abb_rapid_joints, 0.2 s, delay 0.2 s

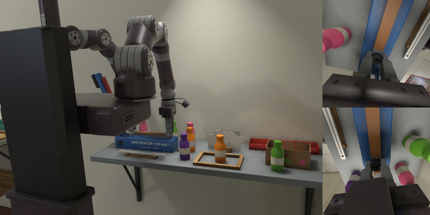R joints -9 50 29 71 0 30 -88, 503 -117 102, 0 0 -100, 99 12 0, 23. L joints -12 51 28 71 0 30 108, 503 92 101, 0 0 -100, -99 -11 0, 23. Torso joints 824. Base. Camera -678 -599 472, 90 40 -20, 39 -92 -6
T_ROB_R: MoveAbsJ [-9.3,49.9,29.3,71.2,0.3,29.6,-87.8], vmax, fine, tool0;
T_ROB_R: g_MoveTo 23.3;
T_ROB_L: MoveAbsJ [-12.2,51.0,27.8,71.3,0.3,29.6,108.0], vmax, fine, tool0;
T_ROB_L: g_MoveTo 23.3;
Set_torso [823.7];
Set_base [0.0,0.0,0.0];

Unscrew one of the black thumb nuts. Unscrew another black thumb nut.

T_ROB_R: MoveAbsJ [-9.2,49.6,29.2,71.2,0.3,29.9,-137.8], vmax, fine, tool0;
T_ROB_R: g_MoveTo 17.3;
T_ROB_L: MoveAbsJ [-12.0,50.7,27.7,71.4,0.4,30.3,158.2], vmax, fine, tool0;
T_ROB_L: g_MoveTo 17.3;
